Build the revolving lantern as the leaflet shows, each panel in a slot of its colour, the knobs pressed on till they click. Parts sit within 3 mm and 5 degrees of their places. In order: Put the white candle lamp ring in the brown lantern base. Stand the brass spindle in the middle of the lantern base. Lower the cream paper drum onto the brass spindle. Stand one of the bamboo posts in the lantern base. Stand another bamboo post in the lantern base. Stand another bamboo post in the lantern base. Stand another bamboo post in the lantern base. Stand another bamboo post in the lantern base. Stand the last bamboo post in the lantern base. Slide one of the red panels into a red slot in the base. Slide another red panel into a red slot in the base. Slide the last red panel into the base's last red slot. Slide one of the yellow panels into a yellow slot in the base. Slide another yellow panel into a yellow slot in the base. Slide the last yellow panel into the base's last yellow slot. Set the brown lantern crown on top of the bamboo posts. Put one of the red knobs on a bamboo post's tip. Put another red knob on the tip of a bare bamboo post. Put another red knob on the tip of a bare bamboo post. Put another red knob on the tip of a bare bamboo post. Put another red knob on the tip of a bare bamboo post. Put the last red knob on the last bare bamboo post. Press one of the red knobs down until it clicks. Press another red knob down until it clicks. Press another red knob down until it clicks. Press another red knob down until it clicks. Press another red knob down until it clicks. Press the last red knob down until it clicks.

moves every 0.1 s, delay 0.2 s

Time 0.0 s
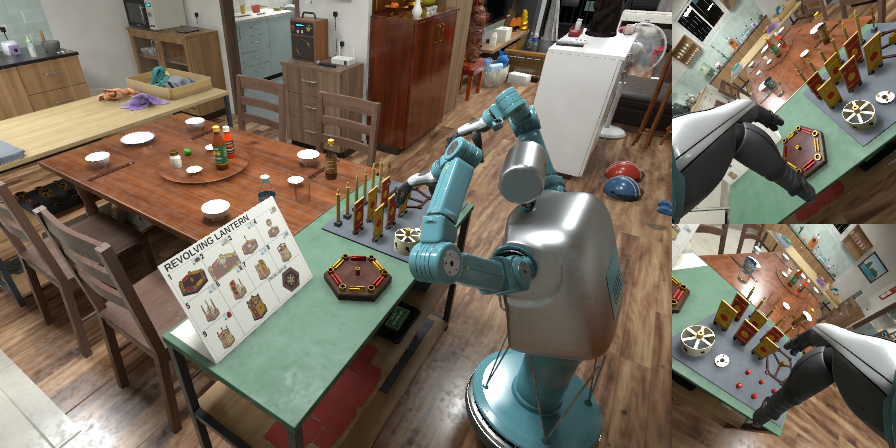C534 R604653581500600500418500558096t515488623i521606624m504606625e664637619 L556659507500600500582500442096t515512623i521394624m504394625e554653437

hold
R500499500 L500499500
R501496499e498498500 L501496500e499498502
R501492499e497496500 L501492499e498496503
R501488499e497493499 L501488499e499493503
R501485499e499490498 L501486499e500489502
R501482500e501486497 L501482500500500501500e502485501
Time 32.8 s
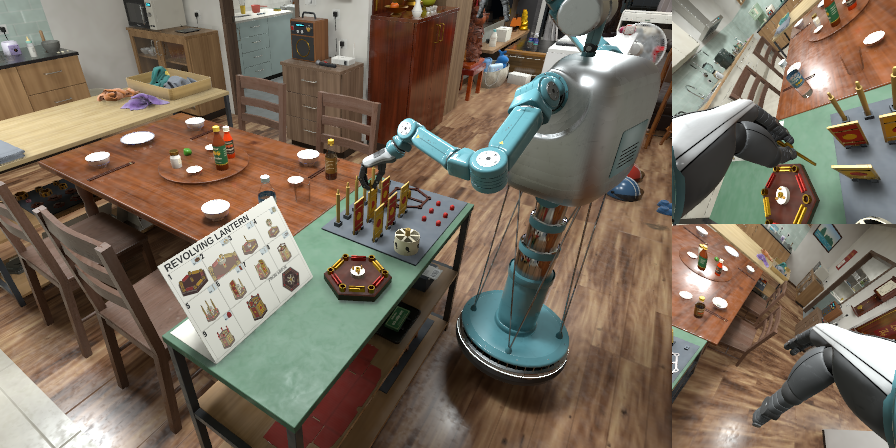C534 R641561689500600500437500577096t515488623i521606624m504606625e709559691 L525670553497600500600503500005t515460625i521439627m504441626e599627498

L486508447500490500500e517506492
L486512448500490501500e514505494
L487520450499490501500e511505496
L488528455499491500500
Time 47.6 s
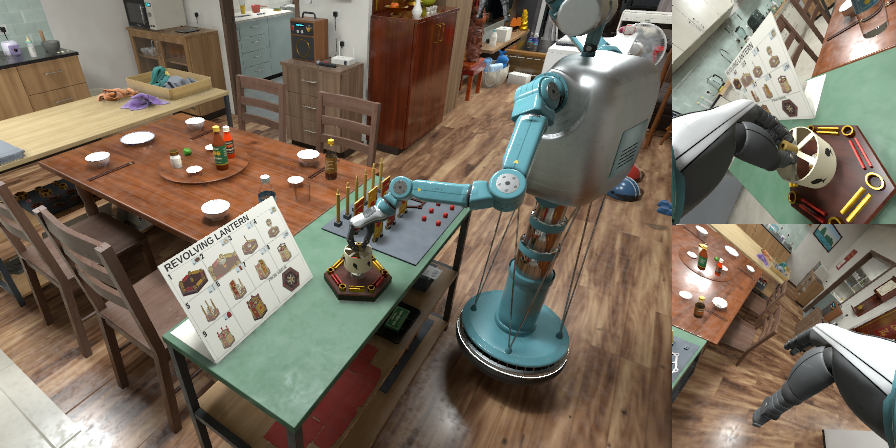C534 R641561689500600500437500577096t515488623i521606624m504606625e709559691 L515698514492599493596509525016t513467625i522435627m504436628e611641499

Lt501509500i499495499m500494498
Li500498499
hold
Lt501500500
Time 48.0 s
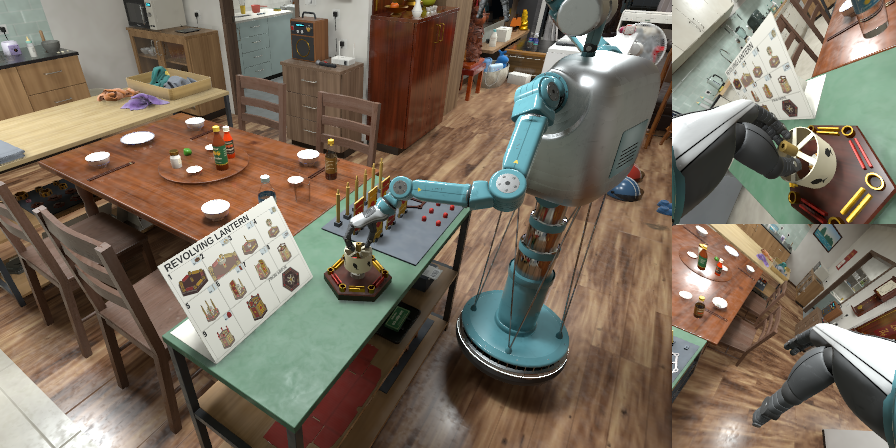C534 R641561689500600500437500577096t515488623i521606624m504606625e709559691 L515698514492599493596509525035t514478625i521428625m504428625e611641499

Lt501500500
L500498500
L500488501
L499479506i500501500
L496477522500501499500e489492500
L493482539501503499500e480494507
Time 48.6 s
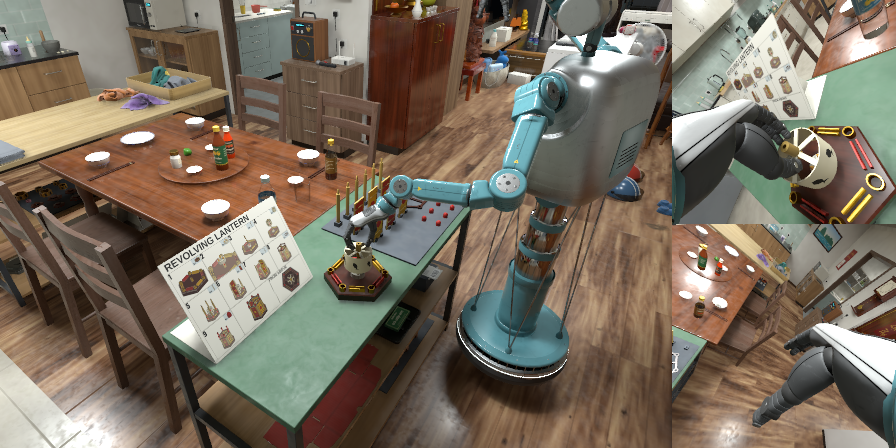C534 R641561689500600500437500577096t515488623i521606624m504606625e709559691 L515693515492599493596510525035t515478625i521428625m504428625e611640499

L490487548501503499500e476497513
L490491550501503499500
L490493551501503499500
L491495551501503499500
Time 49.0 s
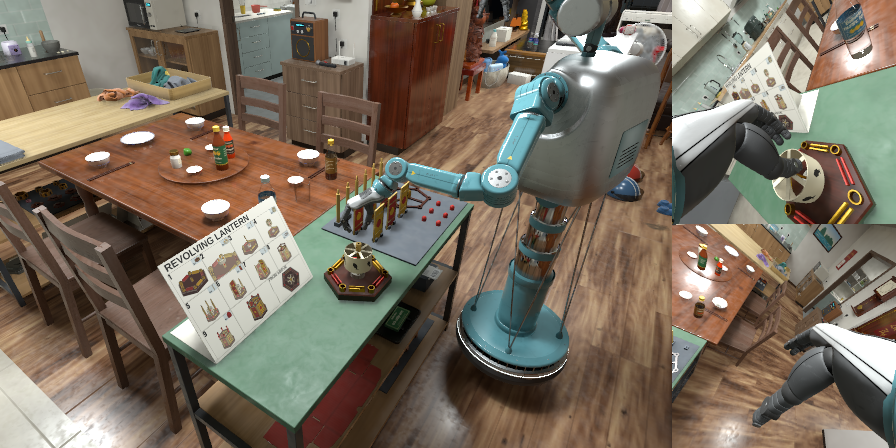C534 R641561689500600500437500577096t515488623i521606624m504606625e709559691 L511687534493600494597508521035t515478625i521429625m504428625e602639503

L490496551502503499500
L490496550502504499500
L490496550501504499500
L491496550501503499500
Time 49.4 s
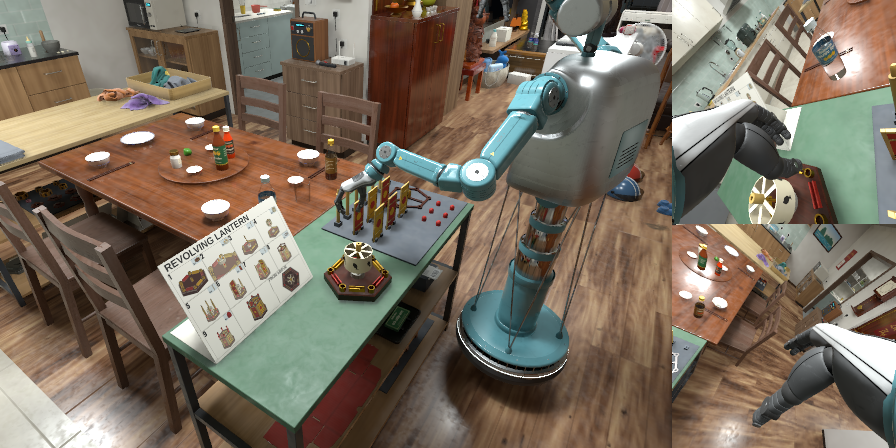C534 R641561689500600500437500577096t515488623i521606624m504606625e709559691 L507685553494600496598506517035t515478625i521429625m504428625e591640515

L491497551502503499500
L490498551502504499500
L490501550
L491504546501503500500
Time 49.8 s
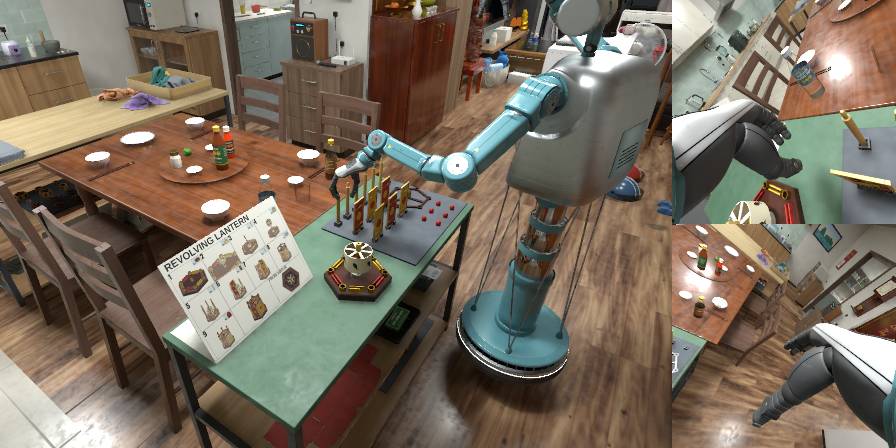C534 R641561689500600500437500577096t515488623i521606624m504606625e709559691 L503684574496600498599504512035t515478625i521429625m504428625e583642531

L494507534501503500500
L496508521
L498506509
hold
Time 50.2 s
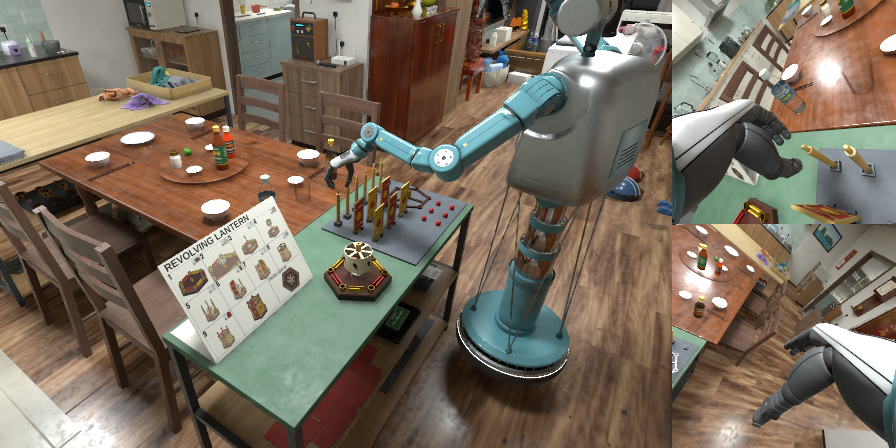C534 R641561689500600500437500577096t515488623i521606624m504606625e709559691 L499686591497600499600503508035t515478625i521429625m504428625e580642546

hold
hold
hold
L500508500t500496500i500504500m500505500
L500516500t500495499i500502500m500501500
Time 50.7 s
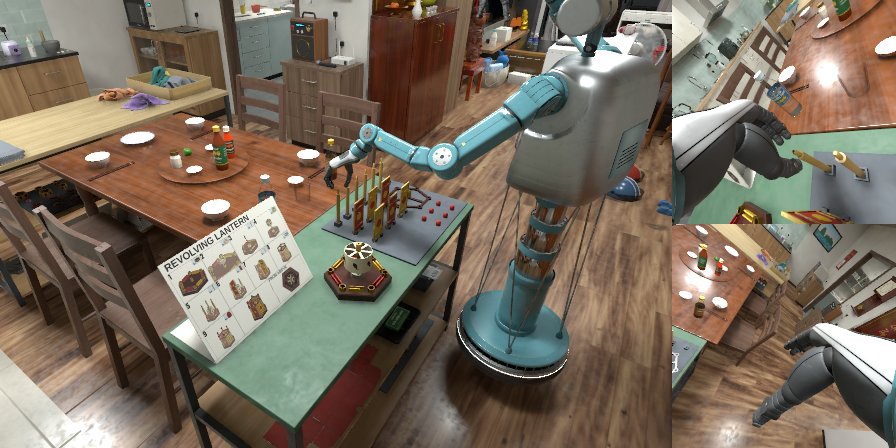C534 R641561689500600500437500577096t515488623i521606624m504606625e709559691 L499687592496600499600504508035t515478625i521429625m504428625e580643546

L500521500t500498500m500502500
L499521500t500498500i500501500m500501500
L499518500t500495499i500504499m500503499
L500514500t500499500i500501500m500501500
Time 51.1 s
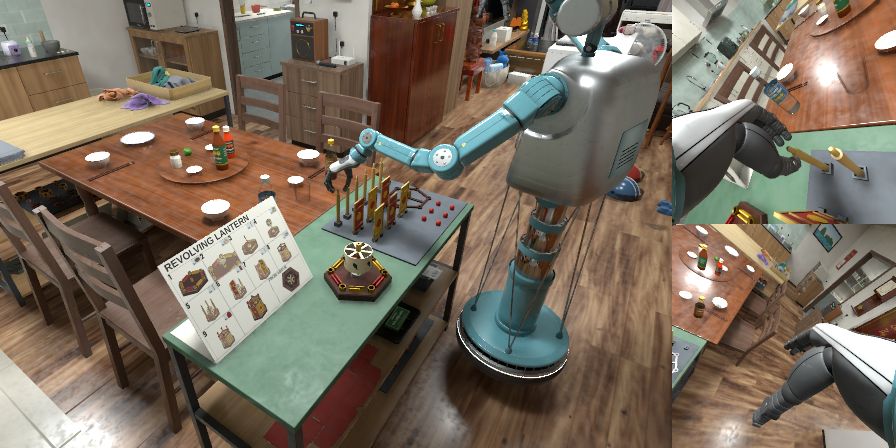C534 R641561689500600500437500577096t515488623i521606624m504606625e709559691 L498694592497600499600504508029t515475624i521431625m504430625e582644548

L500508500t500496499i500502500m500502500
Lt500502501i500499501
L500500500m500501500
hold
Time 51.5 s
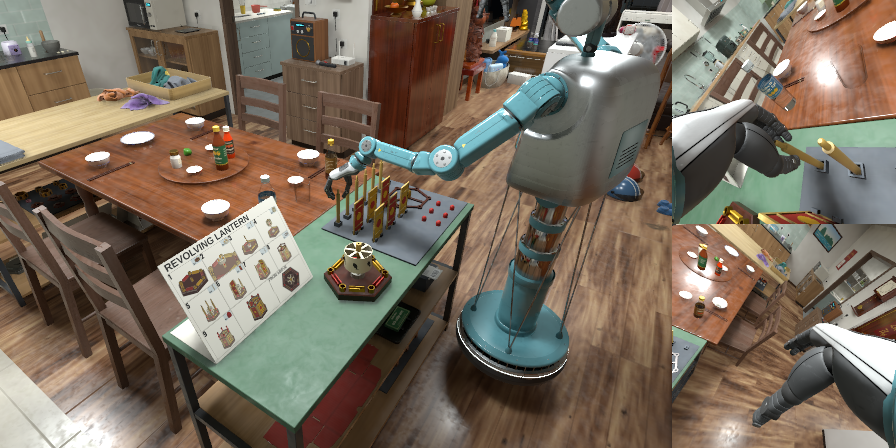C534 R641561689500600500437500577096t515488623i521606624m504606625e709559691 L498699592496600499600504508023t515471624i521433625m504432625e582645549

Lt500495500i500503500m500503500
Lt500495500i501503500
Lt500495500i501503500m500503500
Lt500494500i500503500m500503501
Lt501494499i500503500m500503500
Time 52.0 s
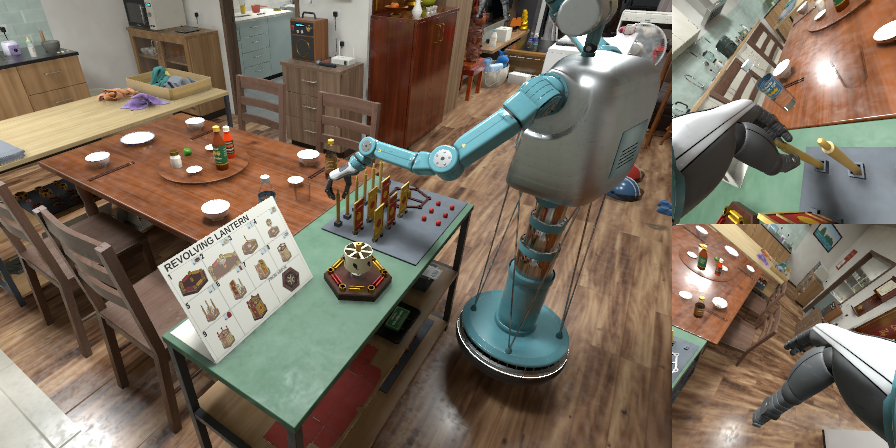C534 R641561689500600500437500577096t515488623i521606624m504606625e709559691 L498699592496600499600504508019t515469625i522435626m504436625e582645549

Lt501493499i500503500m500503500
Lt501493499i500503500m500504500
Li500503500m500504500
Lt500494499m500504500
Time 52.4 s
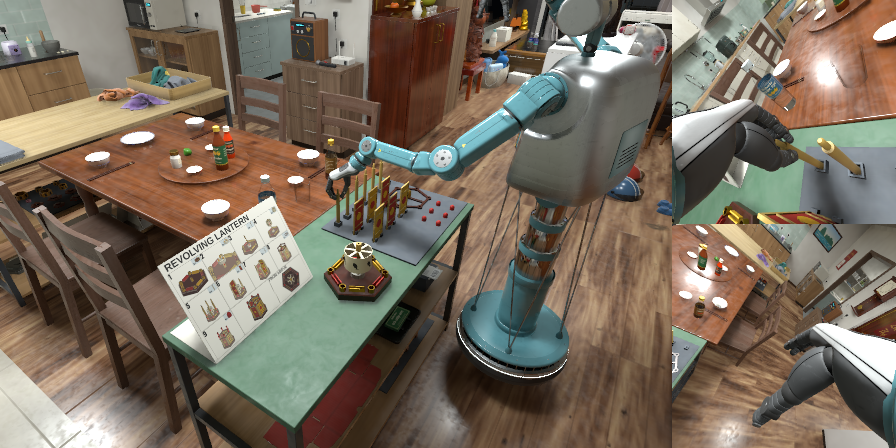C534 R641561689500600500437500577096t515488623i521606624m504606625e709559691 L498699592496600499600504508009t516462624i522438626m504439626e582645549

Lt500492498i499503500m500505499
Lt500491497m500505498
Lt499490497
Lt498491497i499505499
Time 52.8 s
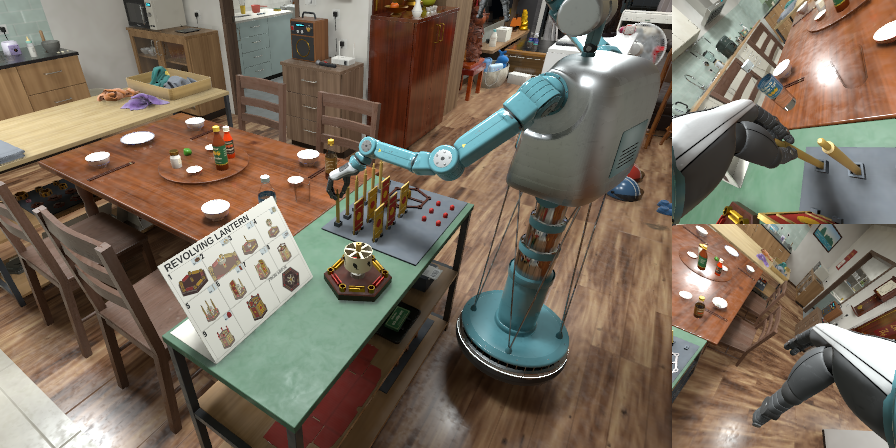C534 R641561689500600500437500577096t515488623i521606624m504606625e709559691 L498699592496600499600504508005t517460624i522439626m504441627e582645549

L500499500
L500490500
L500481497
L499477486
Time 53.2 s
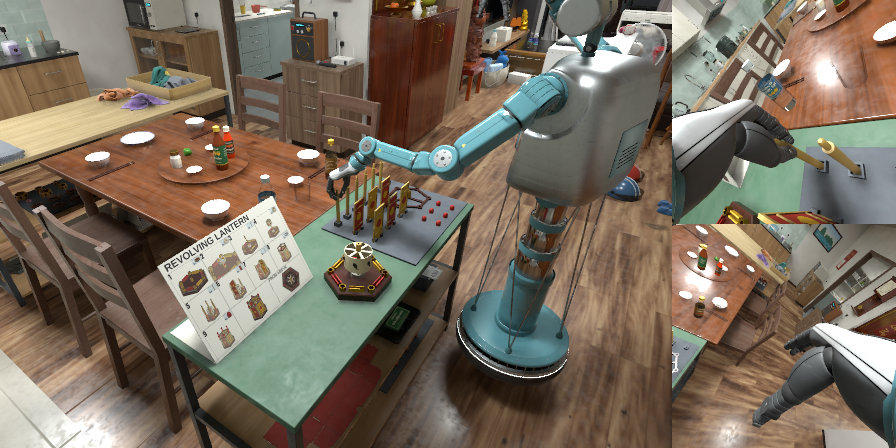C534 R641561689500600500437500577096t515488623i521606624m504606625e709559691 L498697592496600499600504508004t516459624i521439627m503440626e582645549

L497479472500498500500
L496484459500497500500e498490466
L495489452500497500500
L495492448500497499500
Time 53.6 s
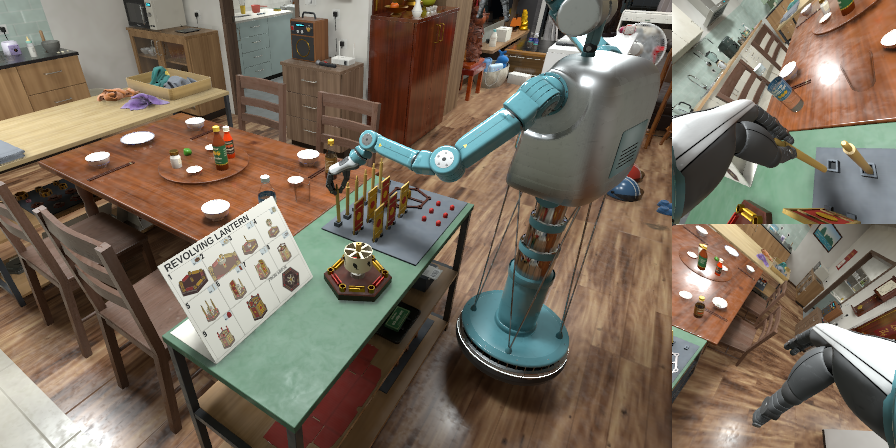C534 R641561689500600500437500577096t515488623i521606624m504606625e709559691 L498689582496600499599504511004t516459624i521439627m503440626e581642538

L495494448500497499500
L495495448500496500500
L495496447500496500500
L495496447500497500500
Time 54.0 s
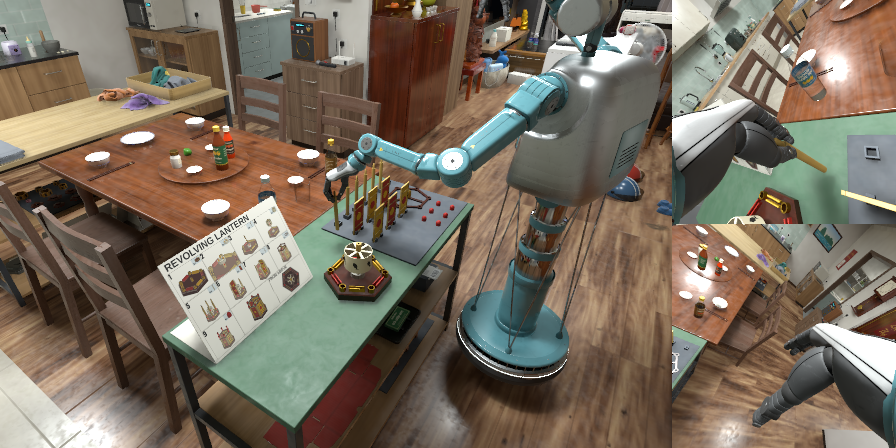C534 R641561689500600500437500577096t515488623i521606624m504606625e709559691 L496686562497600499599503515004t516459624i521439627m503440626e584637523

L495497448500497500500
L496498448500496500500
L496498448499496500500
L495500449499496500500
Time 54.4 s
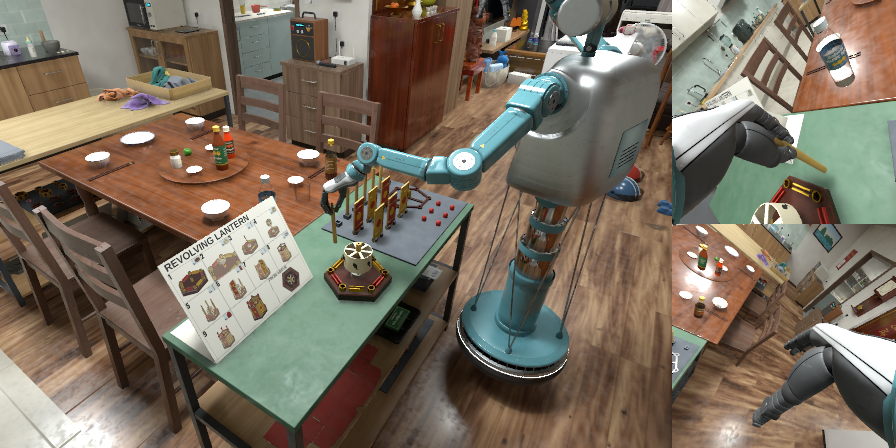C534 R641561689500600500437500577096t515488623i521606624m504606625e709559691 L495685540497600500598503519004t516459624i521439627m503440626e587633513

L495504452500497500500
L497508464500498500500
L498509478
L499507491499499500500
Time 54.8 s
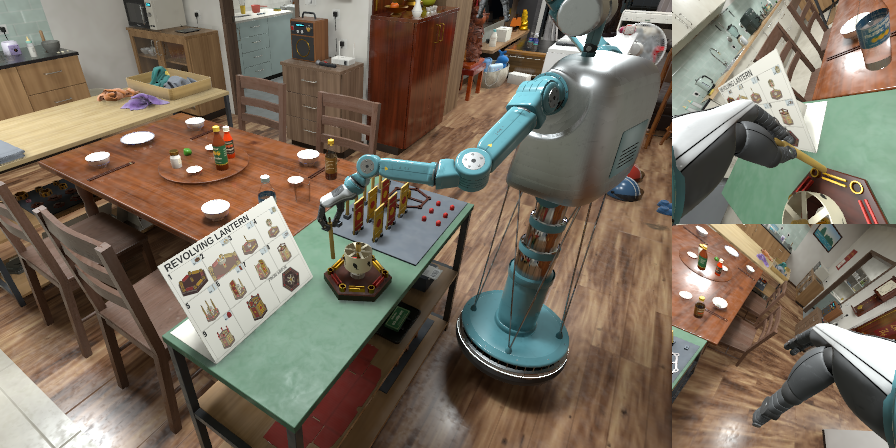C534 R641561689500600500437500577096t515488623i521606624m504606625e709559691 L493686517497600500597503524004t516459624i521439627m503440626e590631508

L500503498
hold
hold
hold
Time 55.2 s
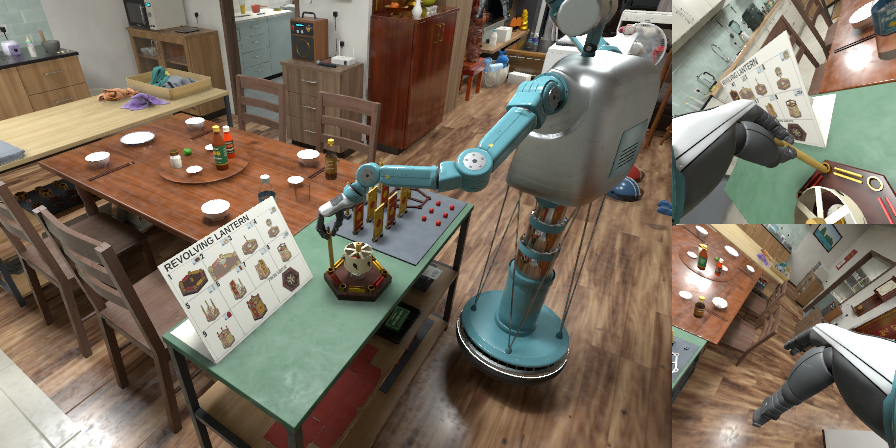C534 R641561689500600500437500577096t515488623i521606624m504606625e709559691 L493687515497600499597504525004t516459624i521439627m503440626e590631508

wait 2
L501501500500500502500
L502501501500500504500
L502501501500500504500
L502501501500500504500
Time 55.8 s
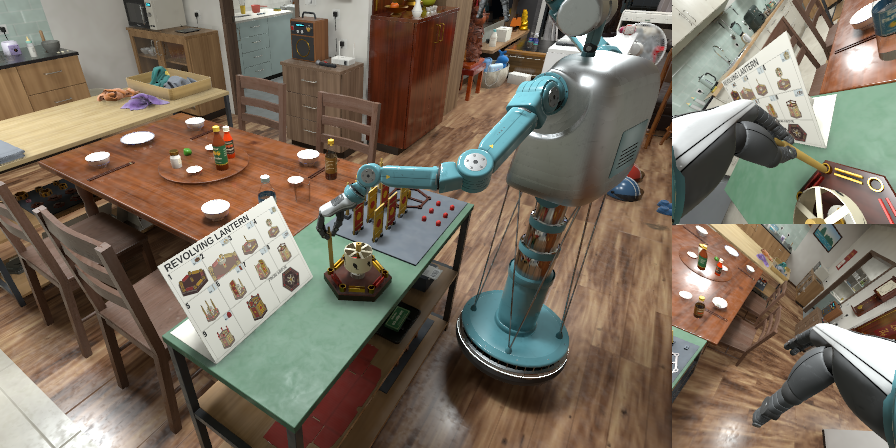C534 R641561689500600500437500577096t515488623i521606624m504606625e709559691 L493688515493600499597507525004t516459624i521439627m503440626e591632508

L501503500
L500504500
L500504500
L500505500
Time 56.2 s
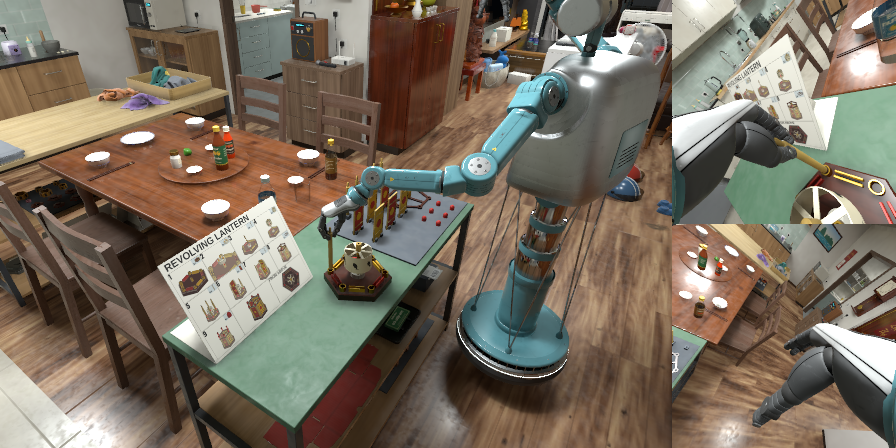C534 R641561689500600500437500577096t515488623i521606624m504606625e709559691 L494689515490600498596510525004t516459624i521439627m503440626e593634507

L500506500
L500507500
L500509500
L500510500
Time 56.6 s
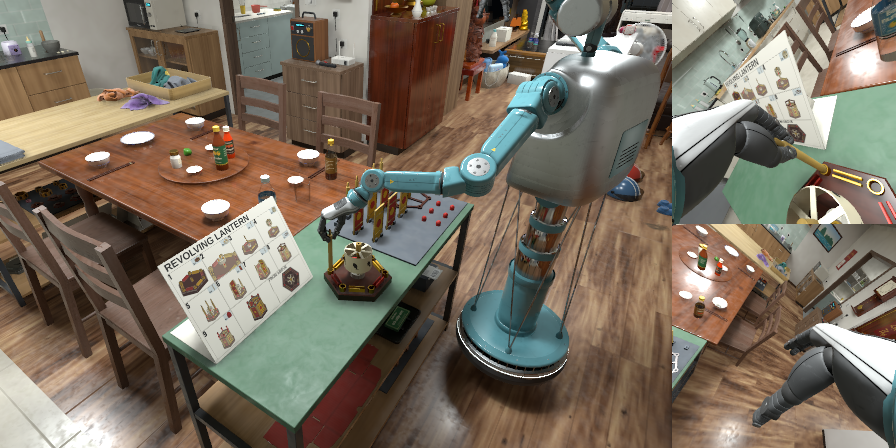C534 R641561689500600500437500577096t515488623i521606624m504606625e709559691 L494691515491600498596510525004t516459624i521439627m503440626e593635508

L500507500
L500503500
hold
hold
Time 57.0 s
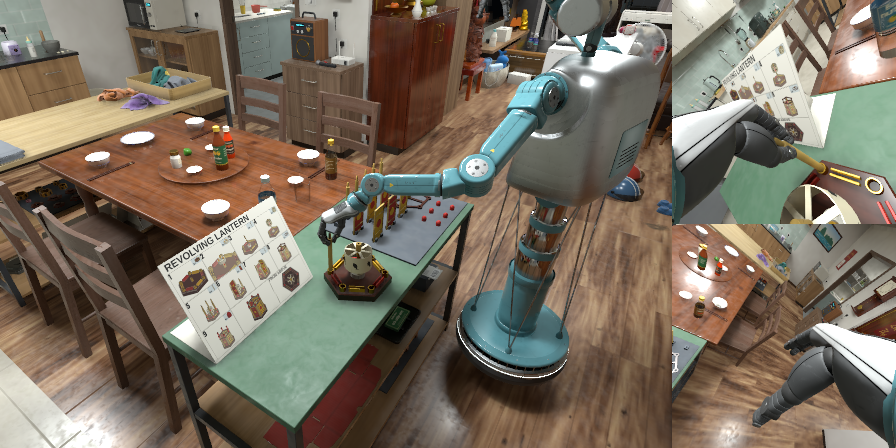C534 R641561689500600500437500577096t515488623i521606624m504606625e709559691 L494694516490600498596510525006t516461625i521439627m503440626e592636509

L500501500t499500500i500502500m500503499
Lt500501500i500501500m500501500
Li500499500m500499500
Lt500501500i500498500m500498500
Lt500501500i500497500m500497500
L500500500t500502500i500497500m500497500
Lt500509500i500494499m500493499
Lt499514500i500491499m501490499
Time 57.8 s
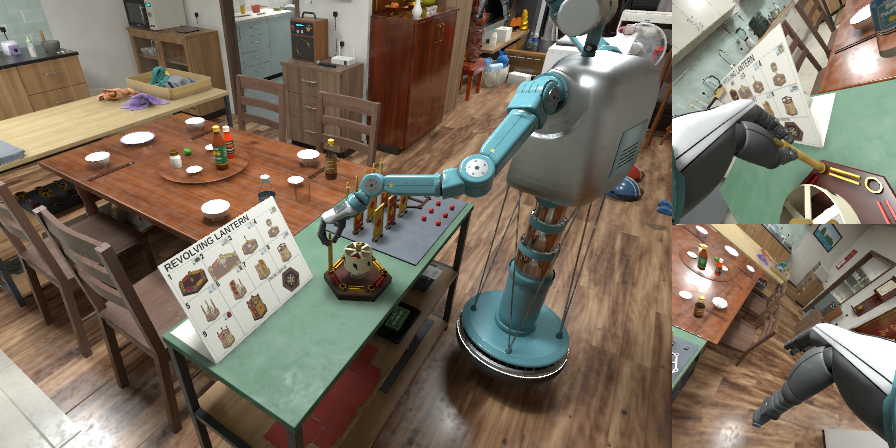C534 R641561689500600500437500577096t515488623i521606624m504606625e709559691 L494694515491600498596510525010t516462625i521437627m503438627e592636509

Li500494499m501493499
Lm501498500
hold
hold
